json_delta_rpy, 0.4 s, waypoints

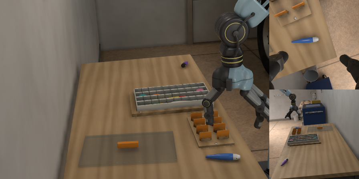R 599 332 144, -3 3 -100, -67 74 4, 116, tips 0 -70 176, 30 125 157, 0 69 178, -30 125 157. Camera 1320 1208 723, -39 -84 -38, -89 45 -7

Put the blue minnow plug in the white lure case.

{"arm": {"position": {"x": 17.9, "y": -23.5, "z": -115.2}, "rotation": {"roll": -0.3, "pitch": -0.1, "yaw": 9.8}, "grip": 0.77, "thumb": {"thumb_x": 0.0, "thumb_y": -1.0, "thumb_z": 0.1}, "index": {"index_x": 0.0, "index_y": 0.2, "index_z": -0.3}, "middle": {"middle_x": 0.0, "middle_y": 0.0, "middle_z": 0.1}, "ring": {"ring_x": 0.0, "ring_y": -0.7, "ring_z": -0.2}}}
